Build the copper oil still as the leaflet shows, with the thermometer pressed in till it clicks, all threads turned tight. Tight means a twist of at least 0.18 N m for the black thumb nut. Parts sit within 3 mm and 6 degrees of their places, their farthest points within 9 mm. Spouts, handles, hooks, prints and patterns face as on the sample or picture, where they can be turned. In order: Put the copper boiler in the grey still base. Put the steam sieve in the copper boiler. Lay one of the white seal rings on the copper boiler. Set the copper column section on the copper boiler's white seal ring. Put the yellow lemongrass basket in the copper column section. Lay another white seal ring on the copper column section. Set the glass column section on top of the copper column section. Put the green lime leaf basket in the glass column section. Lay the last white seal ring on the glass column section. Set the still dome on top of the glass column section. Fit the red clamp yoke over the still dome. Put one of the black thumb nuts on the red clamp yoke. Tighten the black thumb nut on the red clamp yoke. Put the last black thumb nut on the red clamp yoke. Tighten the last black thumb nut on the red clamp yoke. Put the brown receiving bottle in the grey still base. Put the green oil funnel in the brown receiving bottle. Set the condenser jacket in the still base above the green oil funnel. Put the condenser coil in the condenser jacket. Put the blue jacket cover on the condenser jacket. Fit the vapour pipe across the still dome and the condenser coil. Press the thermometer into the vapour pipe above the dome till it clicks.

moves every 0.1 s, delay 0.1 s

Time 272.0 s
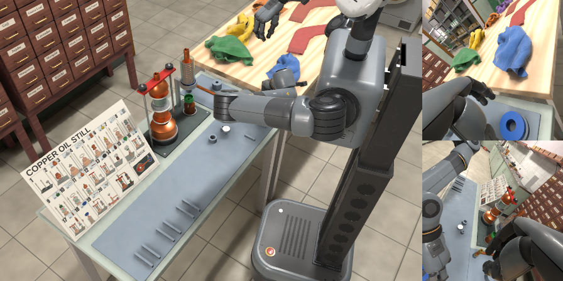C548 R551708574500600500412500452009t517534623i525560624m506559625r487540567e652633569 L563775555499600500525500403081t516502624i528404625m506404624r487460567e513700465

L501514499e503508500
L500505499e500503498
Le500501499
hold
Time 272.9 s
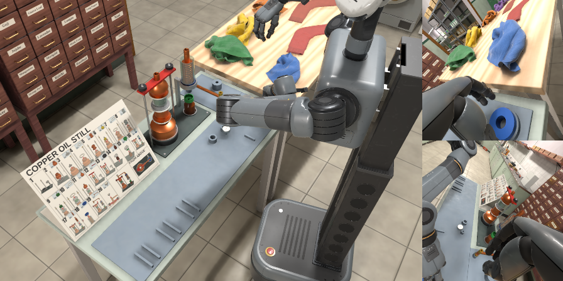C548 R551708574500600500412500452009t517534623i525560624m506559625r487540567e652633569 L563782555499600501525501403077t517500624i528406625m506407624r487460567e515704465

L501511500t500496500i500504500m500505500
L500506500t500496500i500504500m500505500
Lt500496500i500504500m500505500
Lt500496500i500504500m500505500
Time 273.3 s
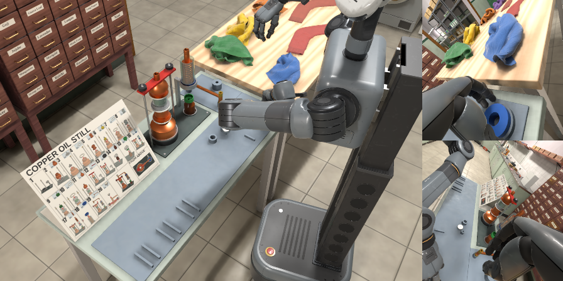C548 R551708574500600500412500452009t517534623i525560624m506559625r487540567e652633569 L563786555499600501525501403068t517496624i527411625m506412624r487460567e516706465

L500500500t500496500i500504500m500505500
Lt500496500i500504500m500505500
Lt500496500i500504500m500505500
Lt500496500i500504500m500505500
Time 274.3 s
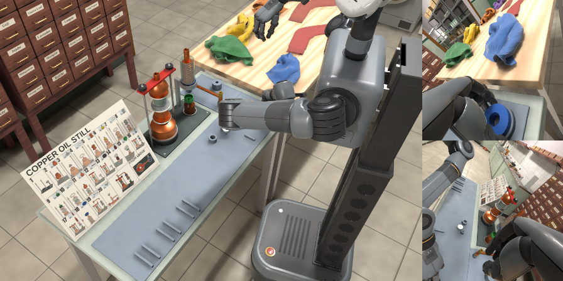C548 R551708574500600500412500452009t517534623i525560624m506559625r487540567e652633569 L563786555499600501525501403051t517489624i527420625m506422625r487460566e516706465

Li500504499m500505499r500500497
Lt501493500i500505500
Lt501492500i500505500m500506499r500499498
Lt501491500i500506500m500507499r500499498
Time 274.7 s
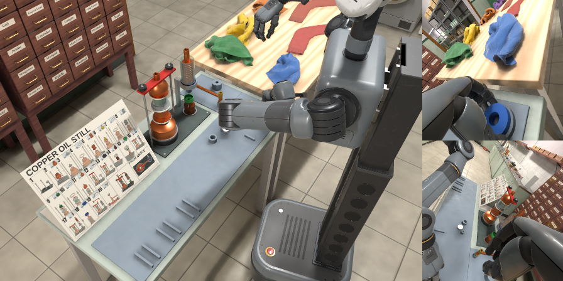C548 R551708574500600500412500452009t517534623i525560624m506559625r487540567e652633569 L563786555499600501525501403049t516488623i526421625m506422624r487460563e516706465

Lt501489500r500499498
Lt501488499i499507499m500508498r500499497
L500499499t501487498
L498488500t501486498i499508499m500509498e496491501
L495475501t501485498i499509499m500510498r500500498e491481500
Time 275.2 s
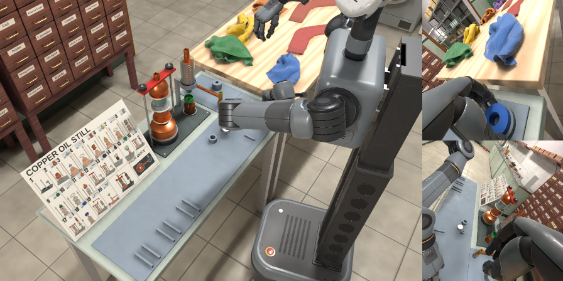C548 R551708574500600500412500452009t517534623i525560624m506559625r487540567e652633569 L563785555499600500525501403048t516487623i526422625m506423625r487458560e515705465

L485466502e487474496
L473463504t502482498i499509499r500499498
L465464505500499500500
L463466505500498500500t502481498i499510499m500510498r500499499
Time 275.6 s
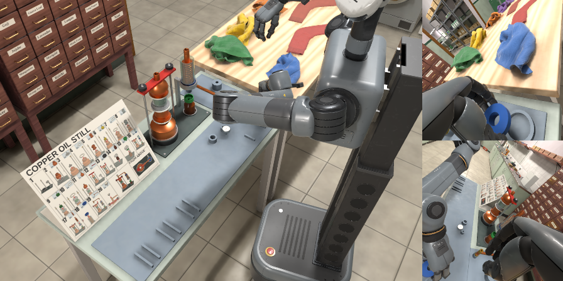C548 R551708574499600500412499452009t517534623i525560624m506559625r487540567e652633569 L556772556499600501525501403047t516487623i526422625m506424625r487458558e510696462

L463467503500498500500e488471486
L464466502500498500500e490470487
L463465500500497501500e491471484
L464464499e492472485
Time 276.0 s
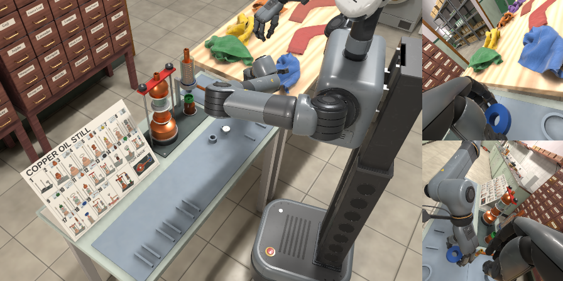C548 R551708574500600500412500452009t517534623i525560624m506559625r487540567e652633569 L538755557499600501529501404047t516487624i526423625m506424625r486457557e504681454

L465464498500498500500e495472484
L466464497500497500500
L466464496499497500500
L466463496499498501500
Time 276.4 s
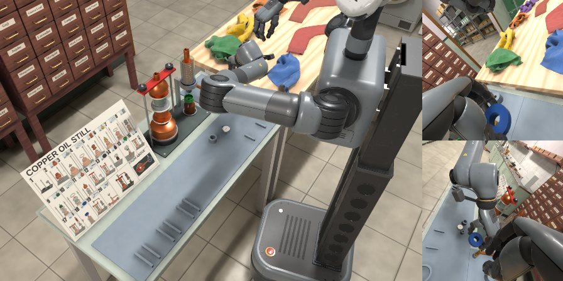C548 R551708574500600500412500452009t517534623i525560624m506559625r487540567e652632569 L522739556499600501532501405047t516487624i526423625m506424625r486457557e502669447

L467463495500498501500
L467463495500497500500e502476486
L466463495500497500500
L466463496500498500500
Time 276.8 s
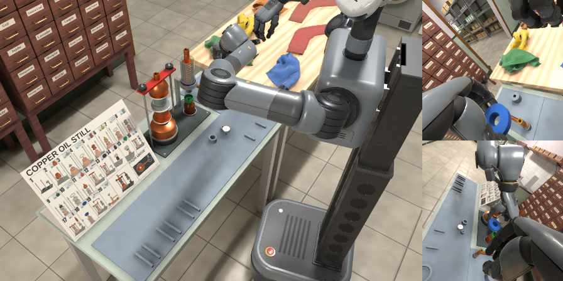C548 R551708574500600500412500452009t517534623i525560624m506559625r487540567e652633569 L507722553498600501536501407047t516487624i526423625m506424625r486457557e503659441

L466464496500498500500
L466465497500497501500
L463466499
L462468503500498500500e504489506
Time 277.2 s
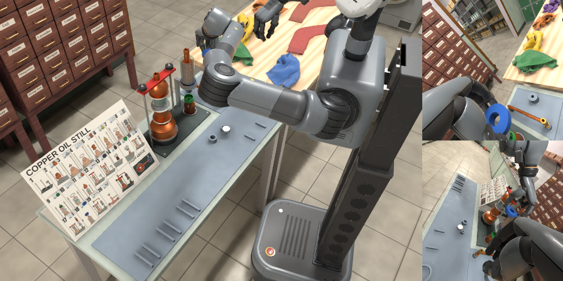C548 R551708574500600500412500452009t517534623i525560624m506559625r487540567e652633569 L492706552498600501539502408047t516487624i526423625m506424625r486457557e504654438

L461478510500498500500
L464491515
L476505511500499501500
L490514505
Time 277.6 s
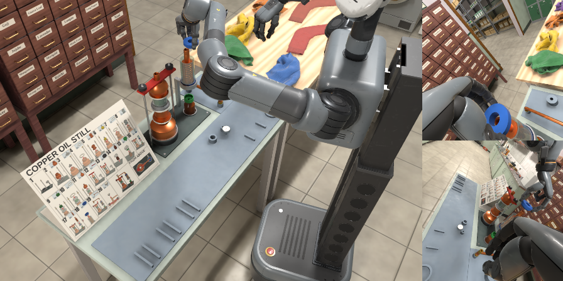C548 R551708574500600500412500452009t517534623i525560624m506559625r487540567e652633569 L477699555498600501541501409047t516487624i526423625m506424625r486457557e505653444

L497512501
L500505499
hold
hold
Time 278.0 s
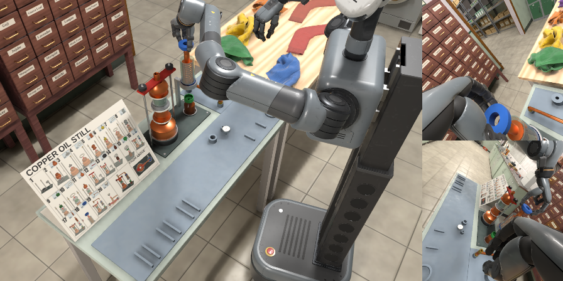C548 R551708574500600500412500452009t517534623i525560624m506559625r487540567e652633569 L474703556497600501541502409047t516487624i526423625m506424625r486457557e504656445

hold
L500506501
L500511500499500499500
L500513500
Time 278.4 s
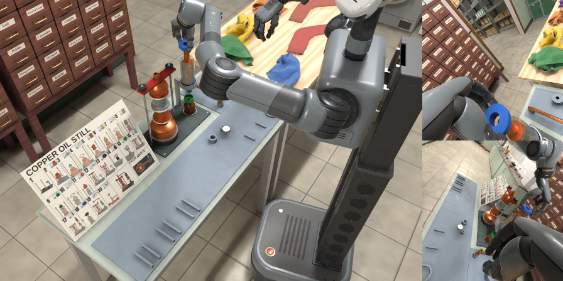C548 R551708574500600500412500452009t517534623i525560624m506559625r487540567e652633569 L475705557497600500541501409047t516487624i526423625m506424625r486457557e504657446

L499514500
L500515500
L501514500e499504500
L501514500e500501500
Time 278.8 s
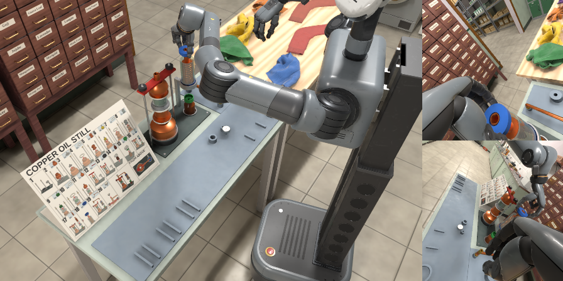C548 R551708574500600500412500452009t517534623i525560624m506559625r487540567e652633569 L474710557498600500541500409047t516487624i526423625m506424625r486457557e503659446

L500514499e499504500
L500512500
L500511500
L500507500
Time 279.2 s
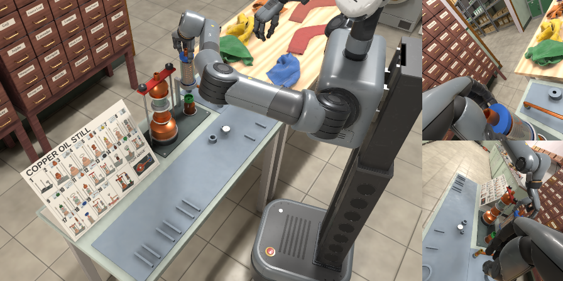C548 R551708574500600500412500452009t517534623i525560624m506559625r487540567e652633569 L474717557498600500541501409047t516487624i526423625m506424625r486457557e503662446

hold
hold
Lt502485498i500507499m500507498r500500499
Lt501495500i500502500m500502500
Lt500501500i500499500m500499500r500500501
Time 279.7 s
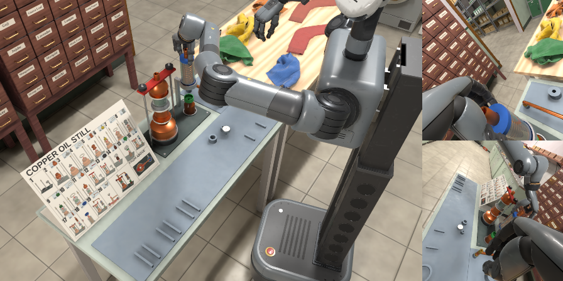C548 R551708574500600500412500452009t517534623i525560624m506559625r487540567e652633569 L474718557498600500541501409048t517488624i526423625m506424625r486457557e503662446

Lt500501500i500499500m500499500r500500501
Lt500502500i500498500m500498500
Lt500502500i500498500m500498500
Lt500503500i500497500m500496500
Lt500502500i500497500m500496500r500500501
Lt500499500m500496500r500502504
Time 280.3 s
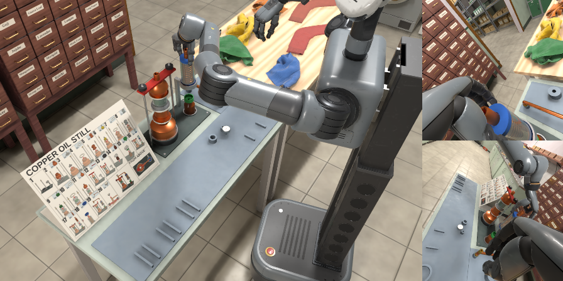C548 R551708574500600500412500452009t517534623i525560624m506559625r487540567e652633569 L474718557498600500541501409056t517492624i527419625m506420625r486457558e503662446

L500494500t500498500r500501505
L500488500r500501505
L500486499t500498500r500501505
L500489499
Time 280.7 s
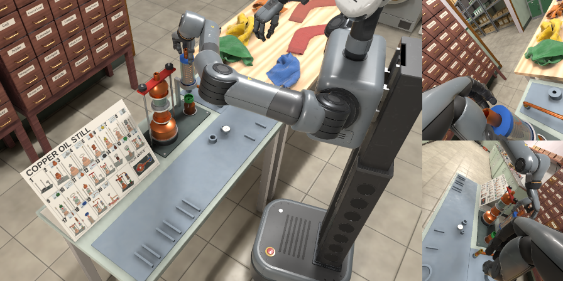C548 R551708574500600500412500452009t517534623i525560624m506559625r487540567e652633569 L474715557498600500541501409056t517490624i527417625m506417625r487459563e503660446

L500494500r500501503
L500498500
hold
hold
R491507503500498500500t500497500i500503500m500504500 L499487498
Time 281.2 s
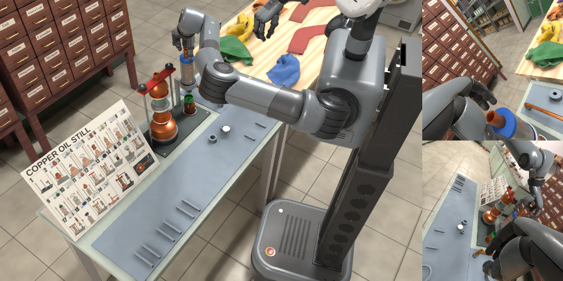C548 R551708574500600500412500452009t517534623i525560624m506559625r487540567e652633569 L474713557498600500541501409055t517489624i527417625m506417625r487460567e503660446

R481516507500496500500t500491500i501509500m500509500e481509530 L498473493
R472524512499494500500t500486500i501514500m500514500 L493470479
R467528515500493500500t500488500i501512500m500512500 L489473465500501500500e499486467
R464530513501492500500 L487481454e499490459
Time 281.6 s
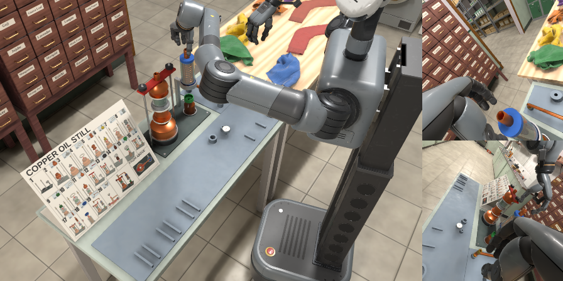C548 R542716578500600499416499446029t517524623i526570624m506570625r487540567e640639586 L473702550498600500541501409055t517489624i527417625m506417625r487460567e503655437

R462529511501492501500 L488488448500502499500e500496455
R461528509501492501500 L489495447e503499454
R461528508501492501500 L489500448499502499500e506500455
R461530506500493501500 L490503448e508502456
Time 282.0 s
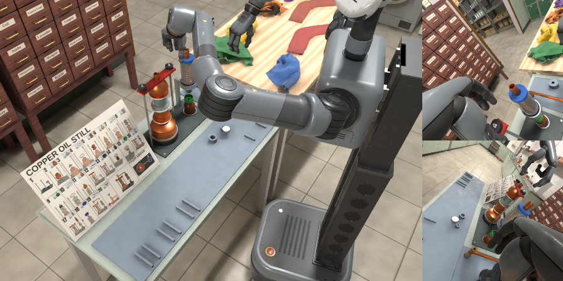C548 R525729583500600499424500435039t517519623i526574624m506575625r487540567e624661602 L468698528498600501539501408055t517489624i527417625m506417625r487460567e505653417

R462531502501493500500 L490505448499502499500e511503457
R464532499501492500500 L490506447
R465534497501492501500 L490507447500502500500
R468537495501492501500 L491507447500502500500
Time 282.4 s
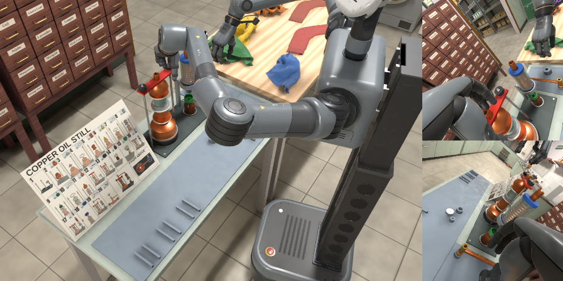C548 R510741584501600499430500428039t517519623i526574624m506575625r487540567e612678606 L464699508498600500537501407055t517489624i527417625m506417625r487460567e509655403

R471537494501492501500 L491507448
R474538491501493501500e467527492 L491507448499502499500e520500470
R479537488501494501500e472522491 L491507449
R486529489500496501500 L491506449500501499500
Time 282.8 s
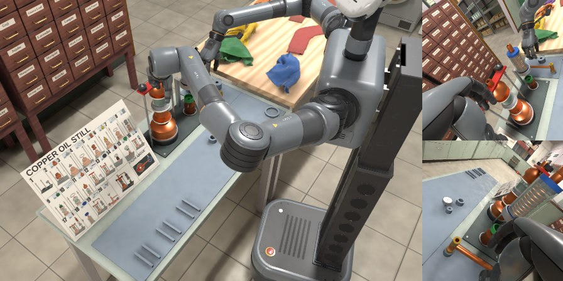C548 R496760580500600500440500420039t517519623i526574624m506575625r487540567e593695603 L460703482498600500534501406055t517489624i527417625m506417625r487460567e520656384

R492520491500498501500 L491506448500502500500
R496510494 L491505448499502500500
R499503498 L491505449
R500501500 L490505450500501499500
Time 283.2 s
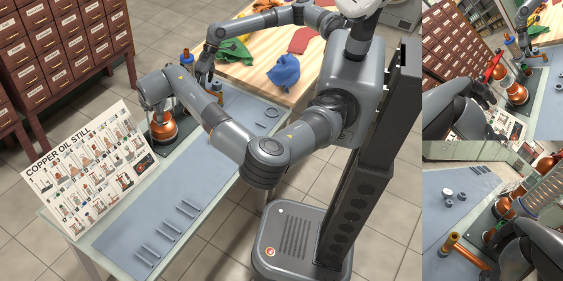C548 R492768577500600500443500418039t517519623i526574624m506575625r487540567e590699601 L456705461498600500532501405055t517489624i527417625m506417625r487460567e527657377

L490505452500502499500
L492504462
L495503474e507496496
L497501486
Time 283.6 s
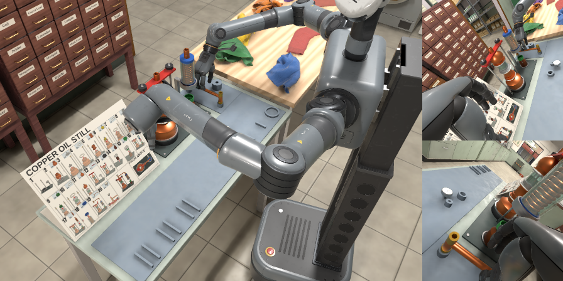C548 R492768577500600500443500418039t517519623i526574624m506575625r487540567e590699601 L452708440499600500530501405055t517489624i527417625m506417625r487460567e534657372

L499500495
L500500499
hold
hold
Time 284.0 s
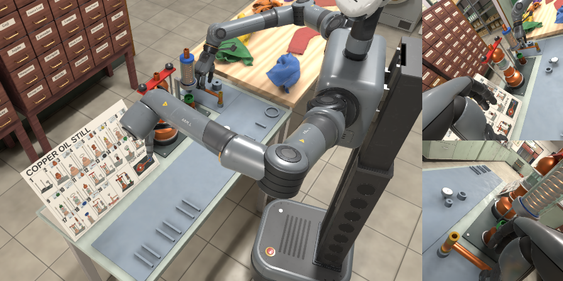C548 R492768577499600500443500418039t517519623i526574624m506575625r487540567e590699601 L452708437499600500530500405055t517489624i527417625m506417625r487460567e534657372

hold
R501508500501500500500t500505500i500496500m500495500
R501517501
R500520501t500505500i500496500m500495500
R499517500t500504500i500496500m500495500 L500500500500501500500
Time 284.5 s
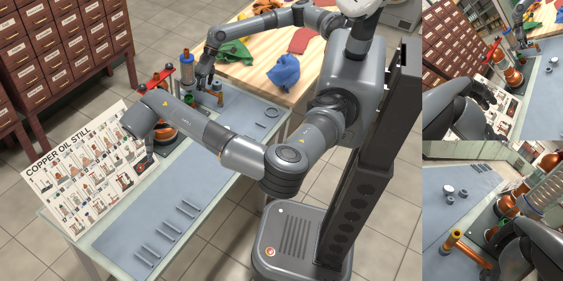C548 R493772577500600501443500418033t517522623i526572624m506571625r487540567e589701600 L452708437499600500530500405055t517489624i527417625m506417625r487460567e534657372

R500509500t500503500i500496500m500495500
R501502500t500503500i500496500m500495500
Rt500503500i500496500m500495500 L501500500
Rt500503500i500496500m500495500
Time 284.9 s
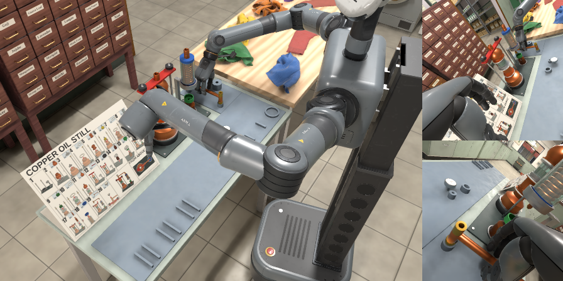C548 R492776577500600501443500418024t517526623i525567624m506566625r487540567e589703599 L452708437499600500529500404055t517489624i527417625m506417625r487460567e534657372

Rt500503500i500496500m500495500
Rt500504500i500496500m500494500
Rt500504500i500496500m500494500
R500500500t499504500i500496500m500500499
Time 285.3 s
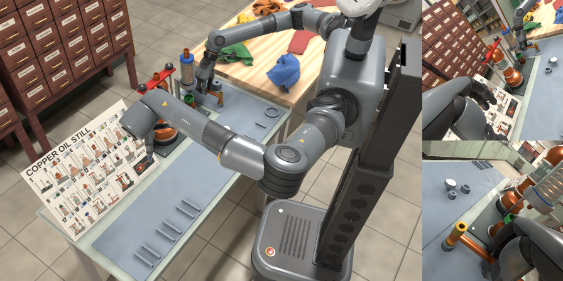C548 R493776577500600501443500418015t517530623i525563624m506560625r487540567e589703599 L452708437499600500529500404055t517489624i527417625m506417625r487460567e534657372

Rt500499500i500495500
Ri500495500
Rt500506499i500498499m500496499
Rt501519495i499493497m500491497r500500498
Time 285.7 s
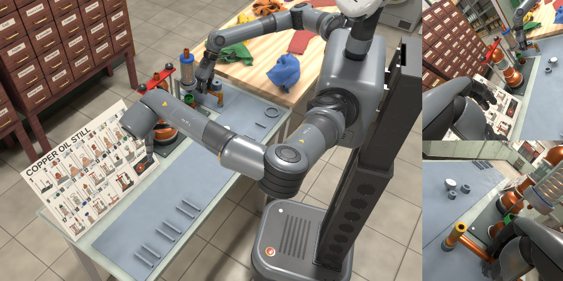C548 R492776577499600501443500418013t517530624i524558625m506560624r487540567e589703599 L452708437499600500529500404055t517489624i527417625m506417625r487460567e534657372

Rt503529488i499488494m500486494r500500497
Rt504531486i499484493m500485492
Rm500484492r500500497
Rt504529487r500500497
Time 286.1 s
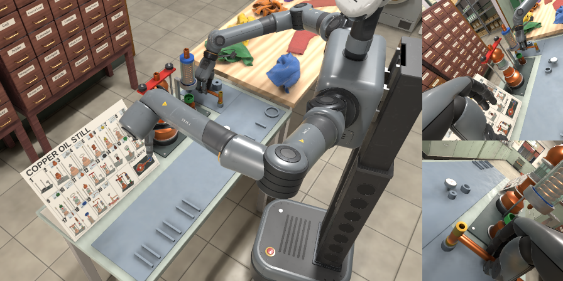C548 R493777577500600501443500418007t517534623i525558624m506558624r487540564e589703599 L452708437499600500529500404055t517489624i527417625m506417625r487460567e534657372

hold
Rr500500497
hold
Rt503523491i499488495m500488494
Rt501508498i500496499m500496499r500500501
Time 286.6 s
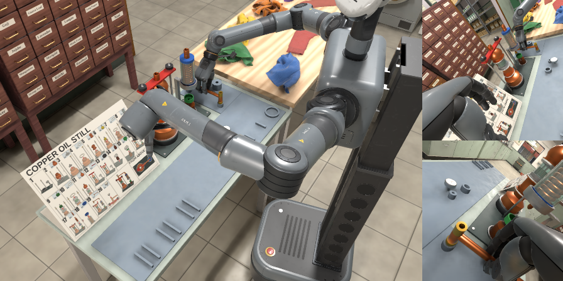C548 R492777577499600501443500418008t517534623i525558624m506558624r487540560e589703599 L452708437499600500529500404055t517489624i527417625m506417625r487460567e534657372

Rt500499500i500501500m500501500
Rt500499500i500501500m500501500
Rt500499500i500502500m500502500
Rt500498500i500502500m500502500
Ri500503500m500503500
Rt500498500i500502500
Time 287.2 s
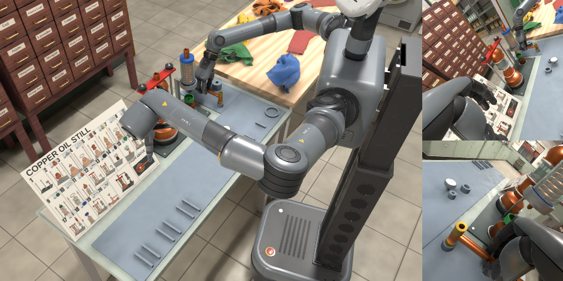C548 R492776577499600501443500418014t517531624i525561624m506561625r487540561e589703599 L452708437499600500529500404055t517489624i527417625m506417625r487460567e534657372

Rr500500502
Ri500501500m500501500r500500504
Rr500500504
Rr500500503
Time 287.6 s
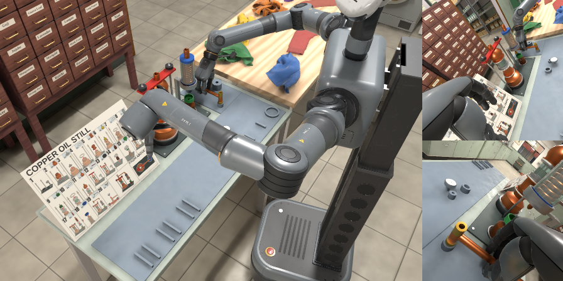C548 R492776577500600501443500418017t517530623i525563624m506563625r487540564e589703599 L452708437499600500529500404055t517489624i527417625m506417625r487460567e534657372

Rr500500502
hold
Rr500500501
Rt500503500i500498500m500497500
R500501500t500505500i500496500m500495500
R500502500i500496500m500495500
